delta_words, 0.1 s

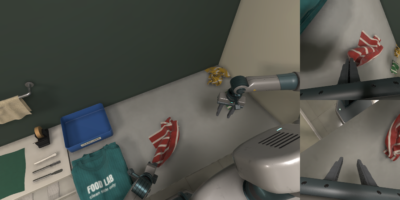R 397 908 576, -1 100 0, -96 -1 27, 49. L -9 1060 334, 24 75 62, 32 -66 68, 2. Base. Camera 1119, -3 79 61, 100 4 0

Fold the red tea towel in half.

R left 2 near 2 tipaway 0 L left 5 down 8 near 10 ccw 1 close 2 B500500500
